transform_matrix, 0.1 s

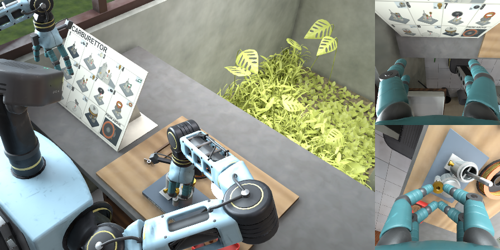R 390 -122 118, 0 0 -100, 88 48 0, 16, tips 18 -15 130, 19 17 130, -19 7 127, -19 -6 127. L 371 432 274, 0 0 -100, 0 -100 0, 112, tips 19 66 131, 19 -66 131, -19 -66 131, -19 66 131. Base. Camera -143 -593 1054, 55 48 -69, 69 -73 4
right matrix: -0.483 0.875 0.001 0.390 0.875 0.483 -0.004 -0.122 -0.004 -0.001 -1.000 0.118; gripper: 0.016; thumb: 0.018 -0.015 0.130; index: 0.019 0.017 0.130; middle: -0.019 0.007 0.127; ring: -0.019 -0.006 0.127
left matrix: 1.000 0.000 -0.002 0.371 0.000 -1.000 -0.002 0.432 -0.002 0.002 -1.000 0.274; gripper: 0.112; thumb: 0.019 0.066 0.131; index: 0.019 -0.066 0.131; middle: -0.019 -0.066 0.131; ring: -0.019 0.066 0.131
base: 0.000 0.000 0.000

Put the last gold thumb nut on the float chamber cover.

right matrix: -0.484 0.875 0.001 0.390 0.875 0.484 -0.004 -0.123 -0.004 -0.001 -1.000 0.114; gripper: 0.001; thumb: 0.018 -0.005 0.127; index: 0.019 0.002 0.125; middle: -0.019 0.001 0.125; ring: -0.019 0.000 0.124
left matrix: 1.000 0.000 -0.001 0.371 0.000 -1.000 -0.001 0.432 -0.001 0.001 -1.000 0.274
